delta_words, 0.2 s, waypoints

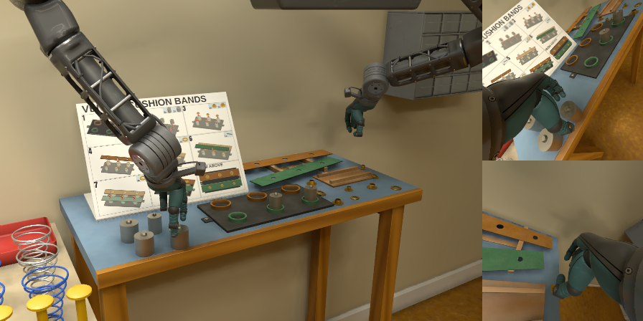R 358 389 1450, 1 100 1, -13 -1 99, 21, tips 16 22 106, 17 72 107, 6 43 74, -10 40 66. L -138 444 924, 1 100 0, 0 0 -100, 59, tips 15 -10 124, 24 -84 125, 6 -83 125, -10 -40 66. Base. Camera 500, 0 31 95, 100 0 0

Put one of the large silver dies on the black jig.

R right 0 open 1t500500500i500500500m500500500r500500500 L right 3 down 14 open 1t500500500i500500500m500500500r500500500 B500500500
